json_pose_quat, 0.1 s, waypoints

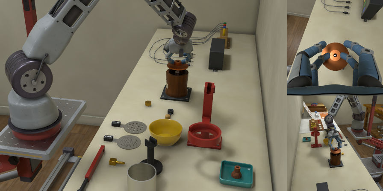R 673 527 992, -15 62 -77, 97 22 -1, 44, tips 19 -30 147, 18 30 147, -18 21 146, -18 -21 146. Camera 855 -997 1619, -19 86 -47, 98 21 0
{"arm": {"position": [0.673, 0.527, 0.992], "rotation": [0.267, -0.586, -0.735, -0.209], "gripper": 0.044, "thumb": [0.019, -0.030, 0.147], "index": [0.018, 0.030, 0.147], "middle": [-0.018, 0.021, 0.146], "ring": [-0.018, -0.021, 0.146]}}

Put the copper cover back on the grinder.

{"arm": {"position": [0.673, 0.527, 0.982], "rotation": [0.266, -0.587, -0.734, -0.213], "middle": [-0.018, 0.002, 0.139], "ring": [-0.018, -0.002, 0.139]}}
